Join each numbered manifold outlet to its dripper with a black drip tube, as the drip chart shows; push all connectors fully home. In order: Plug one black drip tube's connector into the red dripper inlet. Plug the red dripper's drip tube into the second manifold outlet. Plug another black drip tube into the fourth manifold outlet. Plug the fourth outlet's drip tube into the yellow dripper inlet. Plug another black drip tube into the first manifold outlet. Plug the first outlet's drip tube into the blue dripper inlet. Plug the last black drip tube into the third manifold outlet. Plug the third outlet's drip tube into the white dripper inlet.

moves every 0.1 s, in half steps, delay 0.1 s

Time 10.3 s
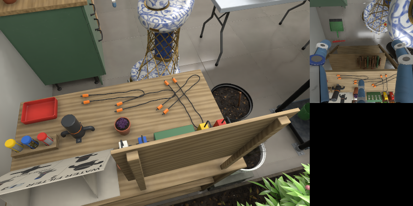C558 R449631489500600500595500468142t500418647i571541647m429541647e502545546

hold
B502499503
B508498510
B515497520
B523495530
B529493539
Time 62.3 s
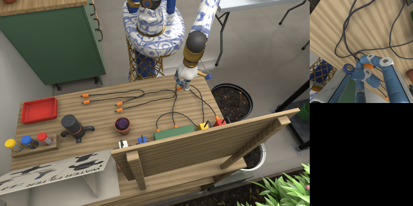C558 R534678380493600495421492440012t500528600i508500640m493499639e558578453

R522508464498440501500
R525510465497440499500
R527510465497440499500
R527510465497440499500e488504474
R525510465497440499500e490506474
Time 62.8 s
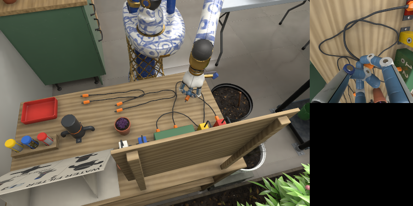C558 R541680371496600492465491407012t500528600i507500640m493499639e555577446

R523510466497444499500
R522512464497446499500
R522516464497450499500
R519526459497462499500
R516536455499476498500
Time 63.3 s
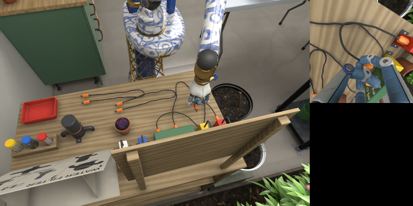C558 R548684361501599490515490402012t500528600i507500640m493499639e552580438

R512536457499488498500
R508524464
R504512480
R502502493
hold
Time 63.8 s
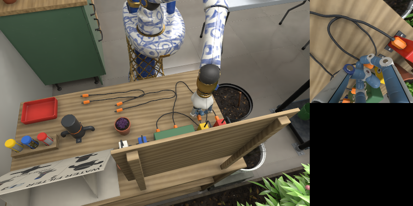C558 R550691352502599490523490403012t500528600i507500640m493499639e551588429

hold
R500494492498494501500
R499490482496486499500
R497496482
R496504487
R496508489
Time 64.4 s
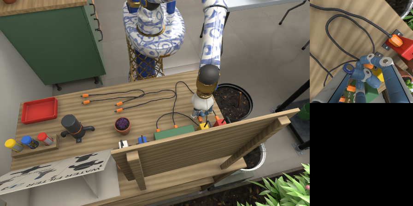C558 R550690349503599488528488405012t500528600i507500640m493499639e550588427

R497508490
R499504490e503512495
R501500491497500499500e504508499
R503498491489500497500
R503494491479500494500
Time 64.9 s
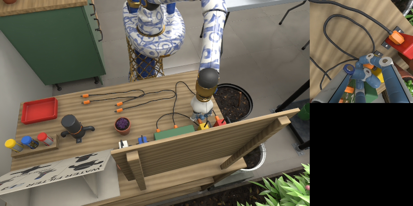C558 R550692347504599488528487405012t500528600i507499639m493498639e550590426

hold
hold
R501500496498500501500t500500501
hold
Rt500500502
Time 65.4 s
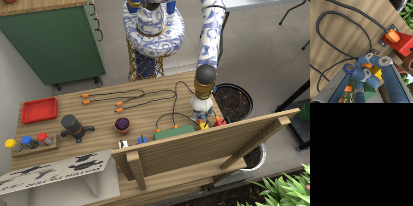C558 R550691346506598479528478407013t500528600i507497639m493496638e549587428

R501498496
R503500491496500499500
R504500486491500499500t500500498
R504500480489500497500
R505500475491500497500
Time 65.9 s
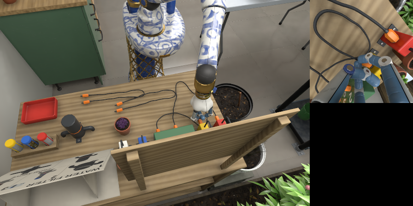C558 R550691345507597476528475407015t500528602i507495638m493494638e549587428

R504502474
R505502475
R505502475497502499500t500500501
R504502478
Rt500500502
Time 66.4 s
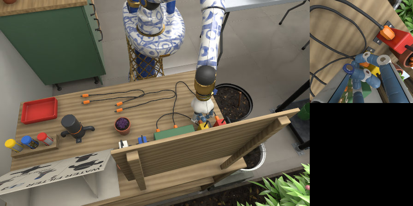C558 R551691342508596473528472408021t500528600i508489635m493488635e549587427

hold
R500500494
R497500505t500500498
R496500514498500501500
R496498516
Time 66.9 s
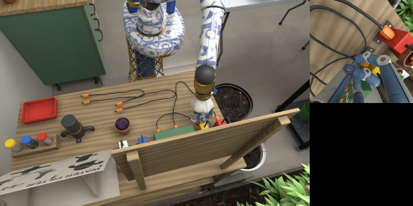C558 R551691343509596472527471408018t500528602i508491636m493490636e548586428

R497498511
R498500507
R499500504
hold
hold
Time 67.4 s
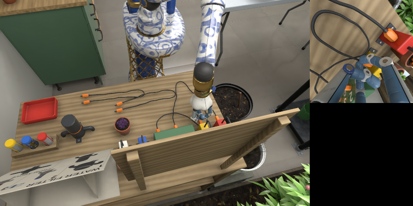C558 R550691345508596472527471408012t500528600i507500640m493499639e548584429

hold
Rt500500502i507504503m492505504
Rt500500499i507504499m493504499
Ri507504499m493504499
Ri508505500m492505500
Ri511508505m488509505
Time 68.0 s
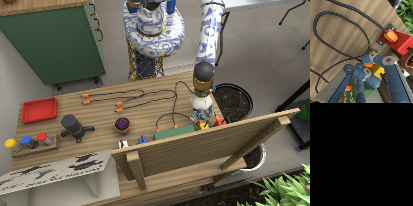C558 R550691346508596472527471408020t500528600i513503639m487502639e548584429

Rt500500501i507507505m493507505
Ri502504504m498505504
Rt500500502i501502503m500503503
Rt500500502i500501502
hold
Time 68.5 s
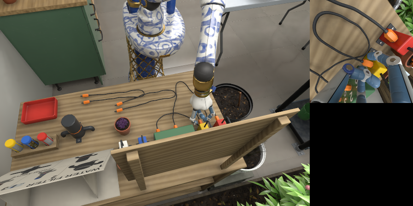C558 R550691346508596472527471408036t500528602i522512646m478512646e548584429

Rm500500501
hold
R500496500
R497478505
R493460513500502500500
R472456519498514501500e499470530
R444462523498526501500e497470532
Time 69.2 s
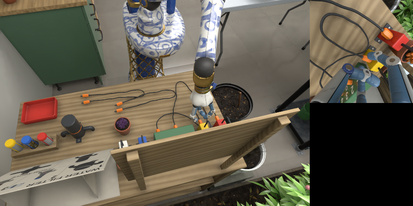C558 R549685347508595471526470408036t500528602i522512646m478512647e548581432

R418480525496540499500e495474525
R401496526494552500500
R397504526494554502500i500500501
R393506525495556504500
R393506525495556504500
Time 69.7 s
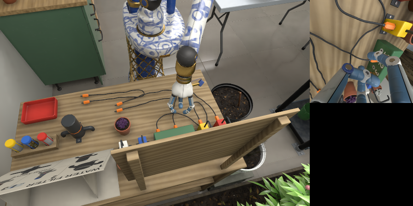C558 R525682354495594466486465407036t500528602i522512647m478512647e546574437

R394508524495556504500e513516494
R392508523495556504500e517526488
R394506522495556506500e517532482
R391506521495556506500e515536474
R391506519496556508500
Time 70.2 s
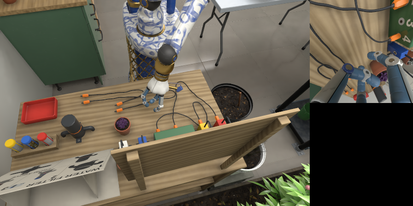C558 R495683360476592468443460428036t500528602i522512647m478512647e548578435

R393508520496554508500
R395508520496554508500
R409512516498548507500
R424518513498538507500
R450526509499524504500
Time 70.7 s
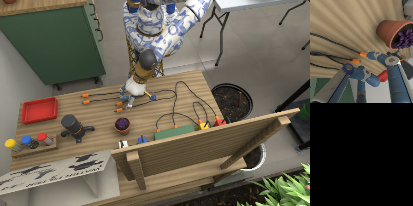C558 R468686365459589481419455463036t500528602i522512647m478512647e548590424

R475528506499512503500
R492520502
R498508501500502500500e505514496
R500500500e506510500
Re503502501
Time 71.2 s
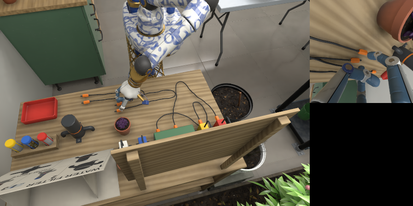C558 R463691366456588485416453471036t500528602i522512647m478512647e547597419

hold
hold
R505516494500498500500
R508530491500496500500
R506534492
R503530495
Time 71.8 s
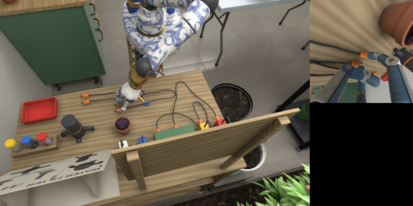C558 R464694365456588484417453470036t500528602i522512647m478512647e547599418

R501524502
R498518507
hold
R499502503
hold
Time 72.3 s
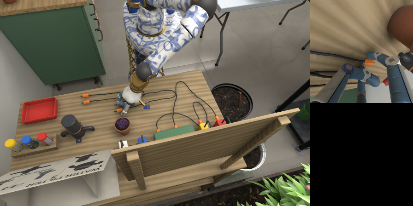C558 R464700365456588484417453470036t500528602i522512647m478512647e546601416

hold
hold
Ri492496500m508495500
Ri485492494m514492495
Ri484491492m516491492
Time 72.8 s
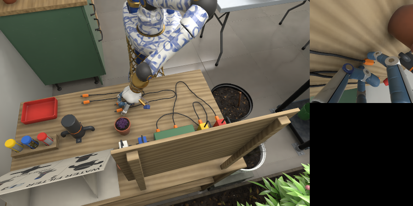C558 R464700365456588484417453470034t500528602i520511647m480511647e546600416

Ri485491491m515492491
Ri486492490m514492490
Ri485494490m515494490
Rm516496489
Rt500500499i487498492m515499491
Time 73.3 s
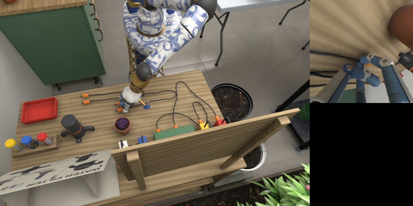C558 R464700365456588484417453470013t500528602i507500640m492500640e546600416

Rt500499498
hold
Rt500500499
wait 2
R499498498503500491500
R499498498507500481500
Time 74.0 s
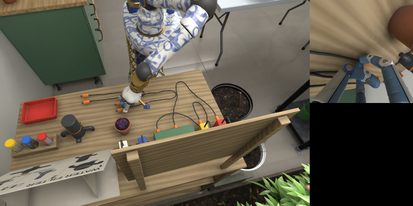C558 R464700365457589484417454469013t500528600i507500640m492500640e546600416

R497498499508500472500
R497498499510500470500
R497498499511500469500
R497500499511500469500
R497500497509500468500
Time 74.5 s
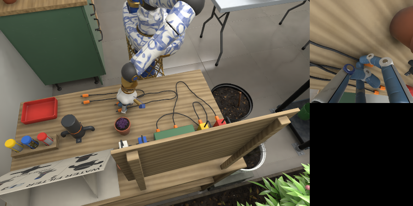C558 R464700365480598493408479466012t500528600i507500640m493500640e533594410

R495496497510500470500
R497482499508500479500e461494489
R502464499503498489500e489486504
R523446499498486501500
R547440496496470508500
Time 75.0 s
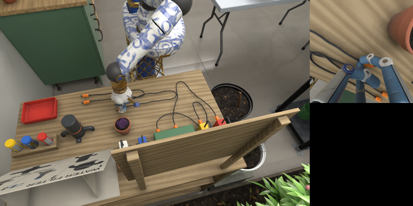C558 R464695365498600499407498464012t500528600i507500640m493500640e521591407

R571444493498454507500
R581458492499446503500
R588468487499442503500
R593478488499442503500e537478539
R593488488500442500500e533486534
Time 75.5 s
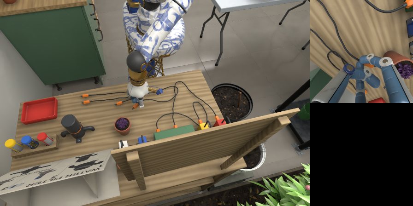C558 R485683362495600494433492426012t500528600i507500640m493500640e531580419

R593494488500442500500
R590498487498444501500
R592500486497444499500
R592502486497444499500
R588506486497446499500
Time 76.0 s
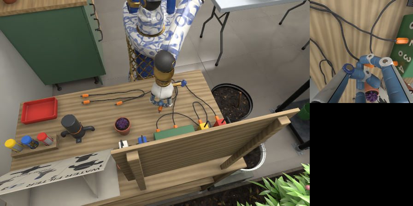C558 R510682359498600491480491402012t500528600i507500640m493500640e538576427

R583510485497448499500e516508505
R578516480497454499500
R560528471497466499500
R535536464499482498500
R518534463499492498500
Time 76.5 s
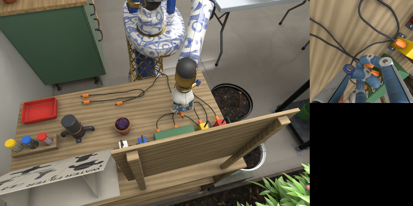C558 R530687353502600490520490403012t500528600i507500640m493500640e542580428

R509522468
R504510480
hold
hold
hold
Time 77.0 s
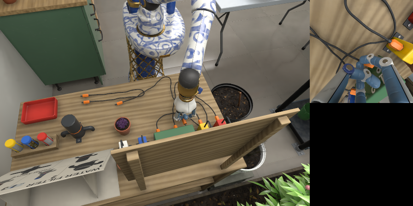C558 R532691348502599490522490403012t500528600i507500640m493500640e542586422

R498494494497502499500
R498488488496504499500
R496494487
R496504489
R496508489
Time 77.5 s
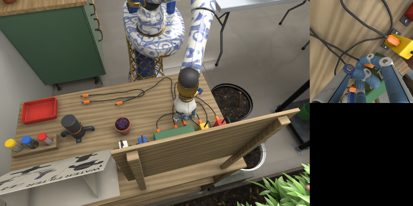C558 R532690345503599488520488403012t500528600i507500640m493500640e542586422

R496508489
R497504490
R500500492497500499500
R504498492489500497500
R506496492480500496500
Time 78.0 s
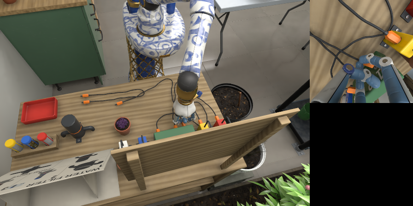C558 R531691343503599487520486403012t500528600i507499639m493499639e541588420

R505496494485500498500
R501498496492500500500t500500502
Rt500500499
hold
hold
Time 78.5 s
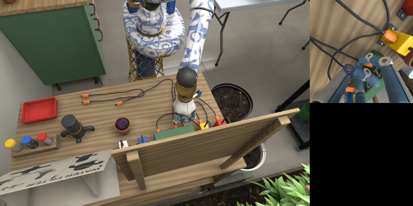C558 R532691342504597478520478405013t500528600i507497639m493497639e541584422

R501498491496500499500
R504496484493500498500t500500501
R506498479491500497500
R507500475489500499500
R506500473
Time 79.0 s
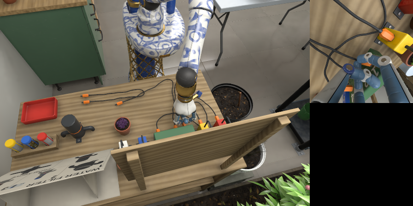C558 R532691340506596474520473406017t500528600i507493637m493493637e540584422

R505502475496500499500e506516492
R506500477e504514492
R506500477
Rt500499499
R504500484
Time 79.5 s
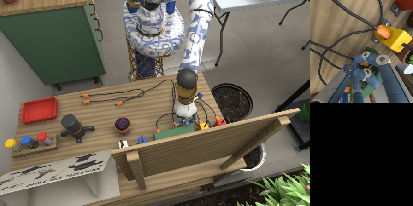C558 R533691338506596472520471406022t500528600i507487635m493487635e541586421

R501498496
R498498507t500500501
R498498513
R496498516500500500500
R497498511
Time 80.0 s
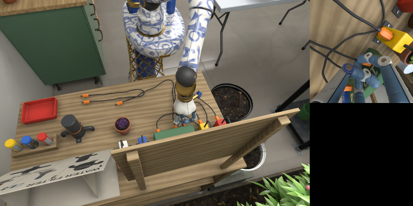C558 R532691340506596471519470406013t500527600i507495638m493496638e540583423

R498498507
R499498504
hold
hold
Rt500500499i507504502m493504502
Ri507504499m493504499
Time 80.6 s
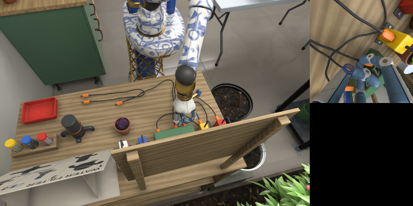C558 R532691341506596471519471406012t500527600i507500640m493500640e540582423

Ri507504499m493504499
Rt500500501i509506501m491506501
Rt500501502i511509506m489509506
Rt500501502i506507505m494507505
Rt500501502i502504504m497504504
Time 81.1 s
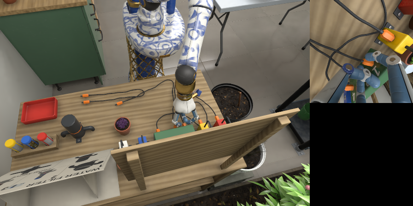C558 R532691342506596471519471406032t500528601i521509643m480509643e540582424

Rt500500501i500502503m499502503
Rt500499498i500501502m500501502
Rm500501502
Rm500501502
hold
R500496500
R497478505t500500501m499499499
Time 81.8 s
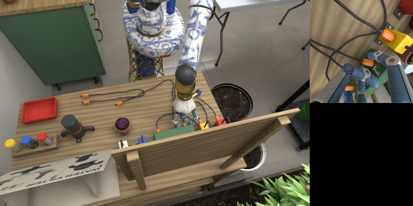C558 R532691342506596471519471406035t500527600i522512647m479513648e540582424

R493460513500502500500
R474454525498514501500t500501502m500500499
R450462536496528501500
R426480544496540499500e499470532
R410498547494550500500e499478523
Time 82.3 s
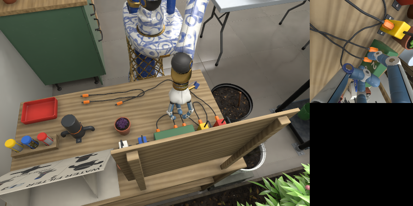C558 R524681348502595468506468405036t500528602i522512647m479512647e539574430

R404506548494556502500e499486517
R402508549495556504500e502492512
R402508549493556504500e506498506
R400508548494556506500
R402508547495556506500
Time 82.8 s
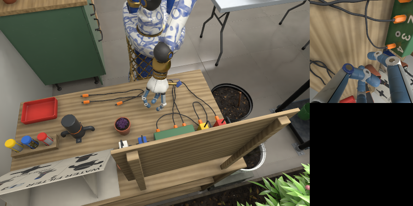C558 R497683360484592465460462417036t500528602i522512647m479513647e538570434

R401508545495556506500
R401508545494556508500
R405508544496554508500
R414514539496548508500e522548468
R428520531498540507500e516550464
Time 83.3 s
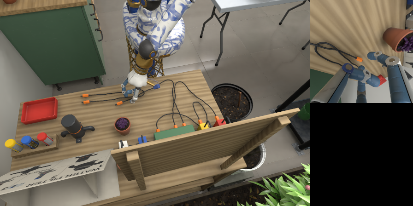C558 R471684372465590474427456448036t500529602i522512647m479513647e539574430

R451526519499526504500
R478528509501514502500
R493518504501506502500
R499508503
hold
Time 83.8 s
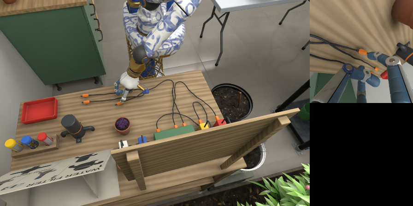C558 R462690376458589480420454462036t500529602i522512647m479513647e541583423

hold
hold
hold
R499498498
hold
hold
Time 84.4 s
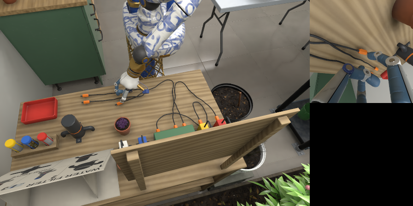C558 R462690376458588480420453462036t500529602i522512647m479513647e541583423

hold
R504514499500498500500
R506530498
R503534497500498500500
R502532499
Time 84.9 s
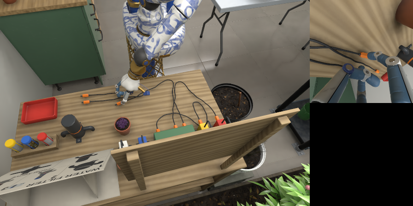C558 R462694376458588480421453461036t500528602i522512647m479513647e539584422

R502526499
R502520499
R500512500
hold
hold
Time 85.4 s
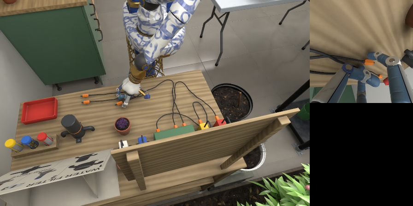C558 R462700375458588480421453461036t500529602i522512647m479513647e536585418

hold
Ri492496500m508495500
Ri486492495m514492495
Ri485491492m515491492
Ri485491491m515491491
Ri486492490m514492490
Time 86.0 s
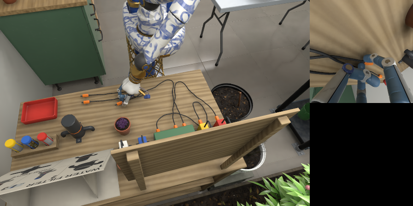C558 R463700375458588480421453460018t500529602i510505643m491506643e535585418

Ri485494489m514493489
Ri486497490m514496490
Rt500500499i486499492m514498492
Rt500499498i487500493m513499493
hold
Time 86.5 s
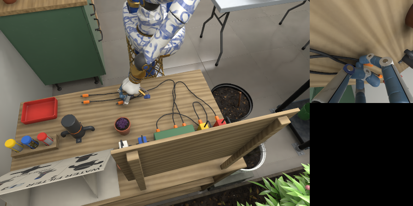C558 R463700375458588480421453460013t500528602i507499639m493499639e535585418

hold
hold
R499498498503498491500
R499498498509498481500
R497500499513500473500
R497500499514502471500
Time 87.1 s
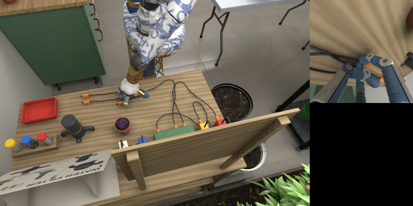C558 R463700375467593483417463458012t500528600i507499639m493500639e533584417

R497498499514500471500
R497498499516500470500
R497500497518500471500
R497496497521500475500
R497478499517500486500e488512489
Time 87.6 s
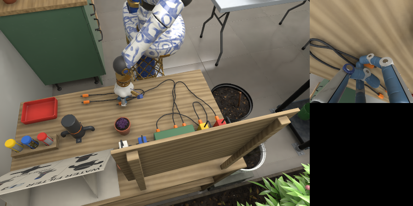C558 R463700375492600499411492455012t500528600i507500639m493500639e522586411

R501458497510498497500e508496506
R511444488504480505500e525482521
R518438476503462510500e532476528
R525446465504448511500
R528458462503442510500
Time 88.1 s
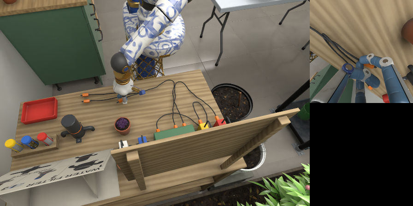C558 R465687372490599504421495439012t500528600i507500639m493500639e525584413

R531470457502440508500
R532480455502440508500
R533492450502440508500
R533498450500440508500
R533504450498442507500e511506501
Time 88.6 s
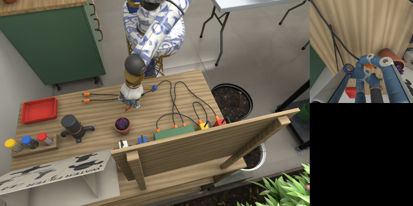C558 R474681360481598499467492406012t500528600i507500639m493500639e528580417

R533506452497444505500e506506498
R531510451497446503500
R526516450498450501500
R522528449497462499500
R518538450497478499500
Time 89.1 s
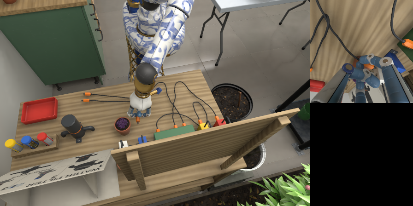C558 R482685346481597488516491402012t500528600i507500639m493500639e528582416

R514534458
R510524465
R504512480
hold
hold
